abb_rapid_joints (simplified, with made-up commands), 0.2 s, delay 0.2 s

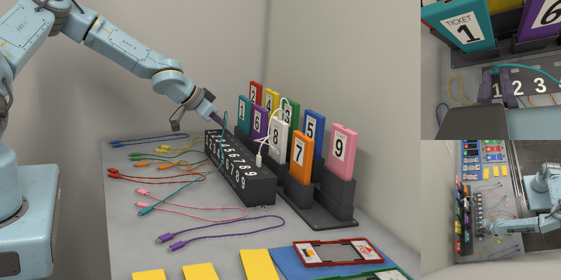R joints -78 66 -59 100 -69 -13 139, 601 356 895, 76 0 -65, 0 -100 -1, 14. Torso joints 521. Base. Camera 254 -732 1212, 27 91 -31, 96 -27 3
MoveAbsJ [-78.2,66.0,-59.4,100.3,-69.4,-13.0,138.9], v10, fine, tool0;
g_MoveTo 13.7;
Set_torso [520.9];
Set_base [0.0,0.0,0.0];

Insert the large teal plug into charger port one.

MoveAbsJ [-78.7,69.7,-60.9,99.8,-64.6,-15.5,138.4], v80, fine, tool0;
g_MoveTo 0.0;
